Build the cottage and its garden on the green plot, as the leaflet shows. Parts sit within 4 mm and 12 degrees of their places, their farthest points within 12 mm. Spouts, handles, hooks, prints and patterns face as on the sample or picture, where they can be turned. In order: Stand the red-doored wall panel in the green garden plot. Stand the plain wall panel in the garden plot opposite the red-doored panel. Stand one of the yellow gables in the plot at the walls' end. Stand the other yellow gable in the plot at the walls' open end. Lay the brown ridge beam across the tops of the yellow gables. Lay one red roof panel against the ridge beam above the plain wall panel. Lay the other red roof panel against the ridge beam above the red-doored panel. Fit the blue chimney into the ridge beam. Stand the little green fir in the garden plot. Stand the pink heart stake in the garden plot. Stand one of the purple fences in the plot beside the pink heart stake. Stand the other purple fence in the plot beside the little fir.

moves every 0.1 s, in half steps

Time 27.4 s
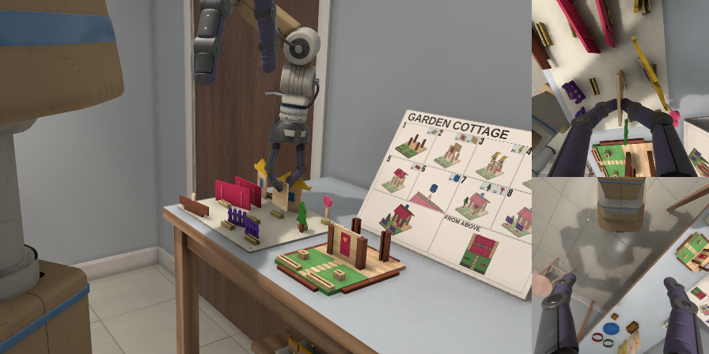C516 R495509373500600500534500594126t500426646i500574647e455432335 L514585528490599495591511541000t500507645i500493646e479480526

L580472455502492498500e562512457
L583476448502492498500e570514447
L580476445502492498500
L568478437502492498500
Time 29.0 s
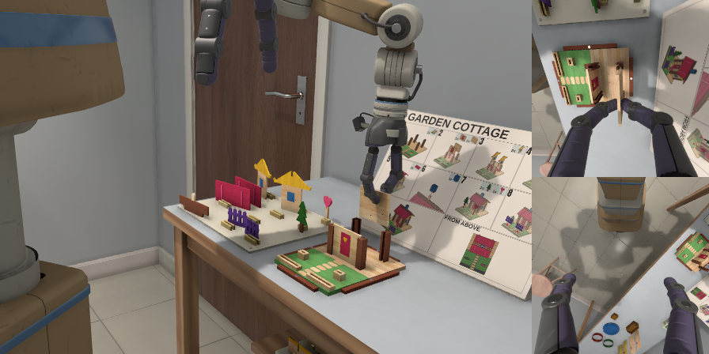C516 R495509373500600500534500594126t500426646i500574647e455432335 L555576481495600497582506557000t500507645i500493646e509484490

hold
hold
hold
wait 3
L491500498498500502500
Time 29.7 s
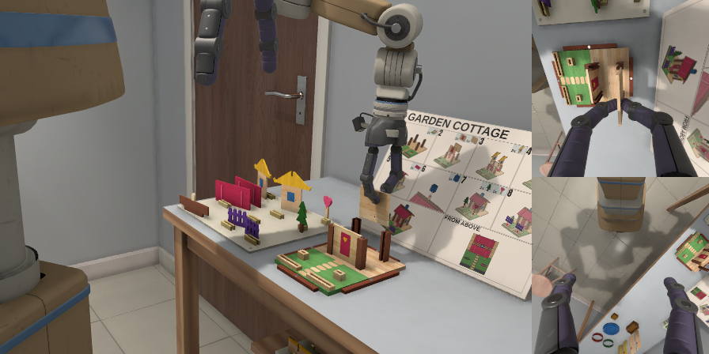C516 R495509373500600500534500594126t500426646i500574647e455432335 L555576481495600496582506557000t500507645i500493646e509484490

L491506498
L494508499498498502500
L494506499
L494502499500500500500
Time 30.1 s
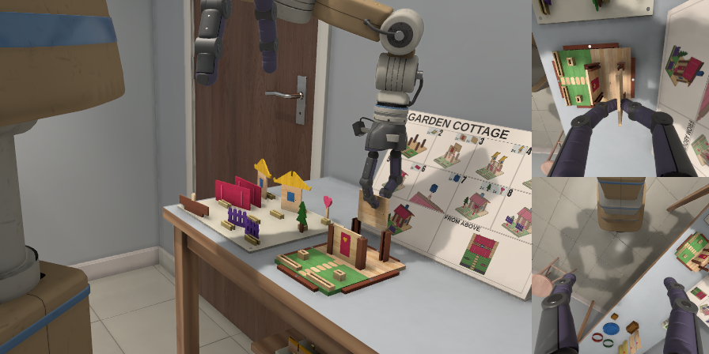C516 R495509373500600500534500594126t500426646i500574647e455432335 L554578481493600495582508557000t500507645i500493646e510485487

L494498499
hold
hold
L494508499
L493522497
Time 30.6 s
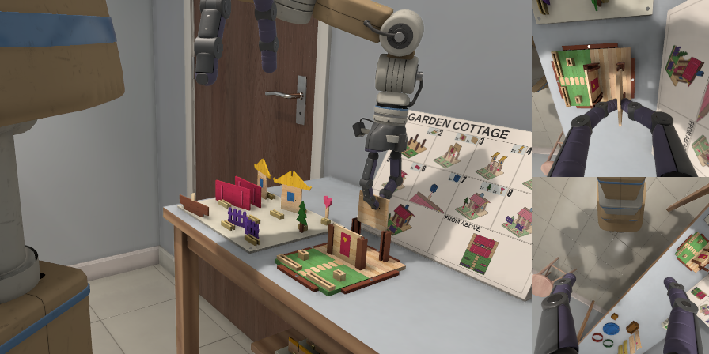C516 R495509373500600500534500594126t500426646i500574647e455432335 L554579481493600495582508557000t500507645i500493646e510486486

L493532497
L492540502e501528467
L492542502e499534459
L492540502e498540453
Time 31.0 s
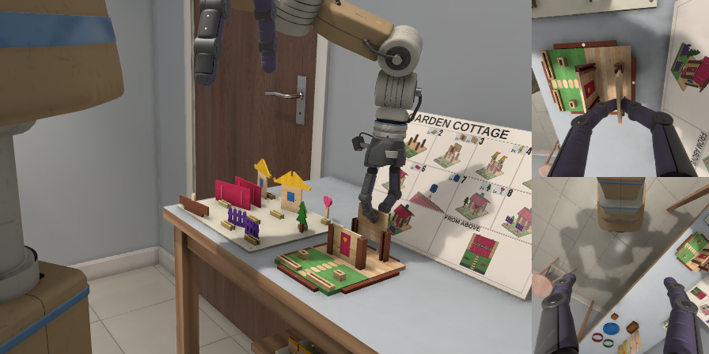C516 R495509373500600500534500594126t500426646i500574647e455432336 L554586481493600495582508557000t500506644i500493646e510491479

L492536500
L494528499
L494522499
L493516497
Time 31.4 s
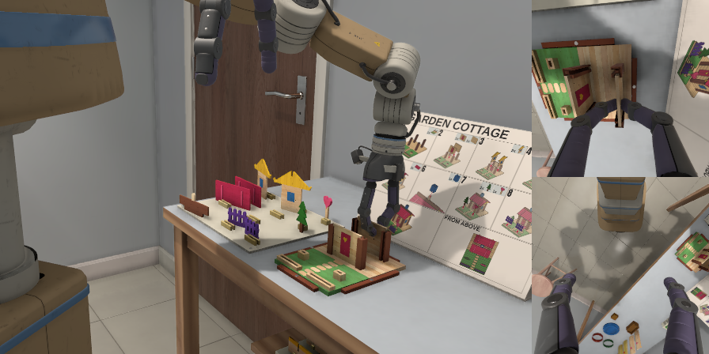C516 R495509373500600500534500594126t500426646i500574647e455432336 L554592481493600495582508557000t500506644i500493646e509497473

L493510497
hold
hold
L493512497
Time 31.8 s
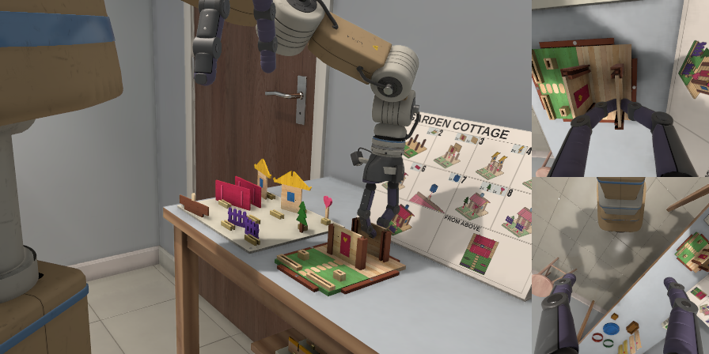C516 R495509373500600500534500594126t500426646i500574647e455432336 L554593481493600495582508557000t500506644i500493645e509498473

L491516498
hold
hold
L498498498500500500500t500482490i500530482
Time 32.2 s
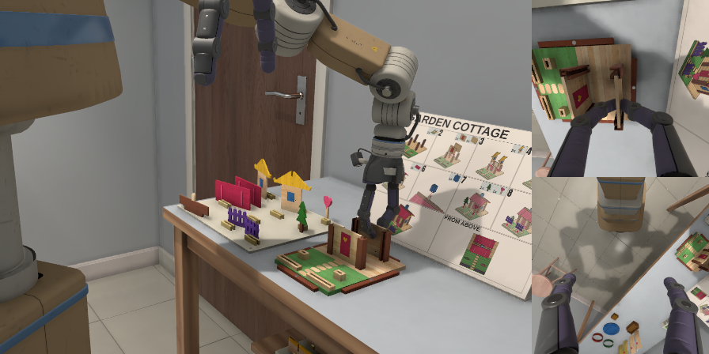C516 R495509373500600500534500594126t500426646i500574647e455432336 L555593481494600495581508557000t500505643i500492645e509498472

Lt500494497i500511495
L496500499t500501500i500499500
Lt500504500i500498500
hold
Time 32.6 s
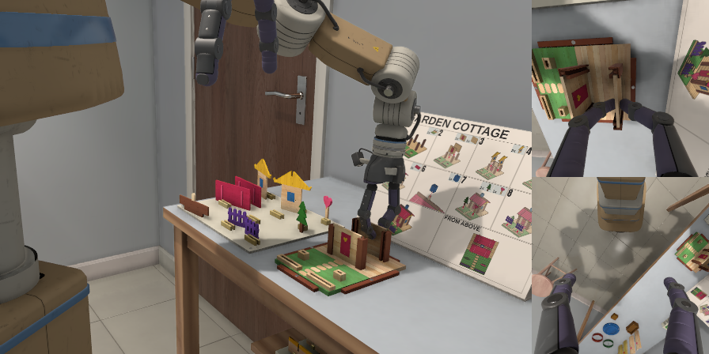C516 R495509373500600500534500594126t500426646i500574647e455432336 L555593481493600495581508557000t500506644i500489646e509498473

hold
R491498490 Li500500499
R486498476e494490481
R480498459e486478464
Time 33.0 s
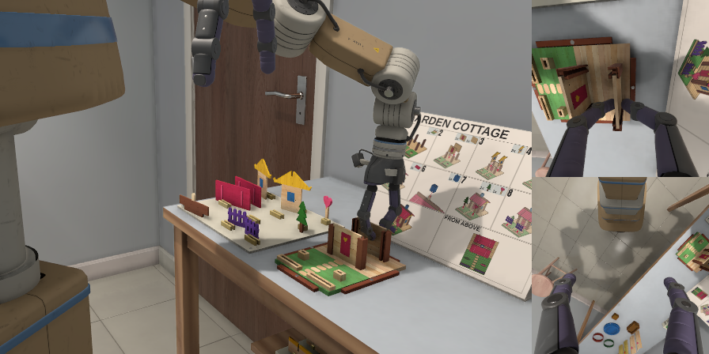C516 R495509372500600500534500594126t500426646i500574647e454431333 L555593481493600495582508557005t500509644i500488646e509498473

R475496442e481476451
R475498444e485486450
R482498455 Li500502500
R488498474 Li500501500
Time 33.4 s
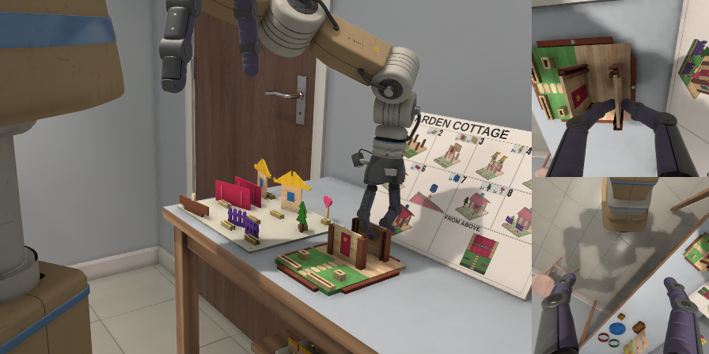C516 R490509360500600500534500594126t500426646i500574647e451427322 L555593481493600495581508557005t500509644i500488646e509498473

R493498489
R496498499
hold
hold
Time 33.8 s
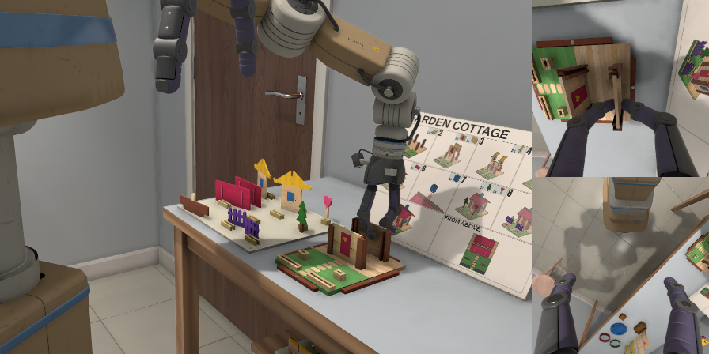C516 R490509359500600500534500594126t500426646i500574647e450427321 L555593481493600495581508557005t500509644i500488646e509498473

hold
R495498497
R493496497 L491492498
R493496497
hold
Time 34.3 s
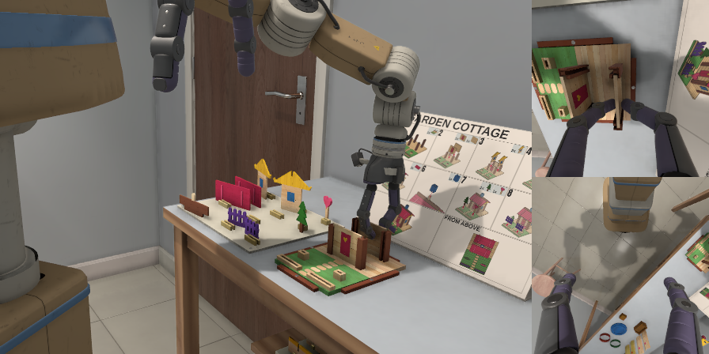C516 R489509358500600500534500594126t500426646i500574647e450426321 L555593481493600495581508557004t500509644i500488646e509497473

hold
L492480500i500499500
L488464503
L479446515t500501500
